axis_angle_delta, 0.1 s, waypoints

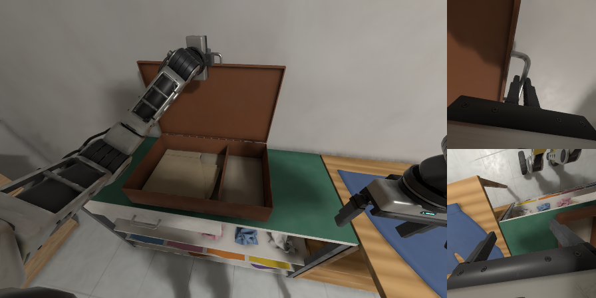R 300 -270 252, 0 0 -100, 0 100 0, 110. L 716 176 475, 100 -2 -4, 4 1 100, 10. Base. Head 10 42. Camera 123 15 579, 73 13 -67, 17 -98 0

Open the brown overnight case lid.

right position: -0.1 0.0 0.0
left position: 1.0 0.0 0.2; rotation: 0.35 -0.93 -0.14 0.7; gripper: 0.8
base: 0.0 0.0 0.0
head: 0.4 -0.1
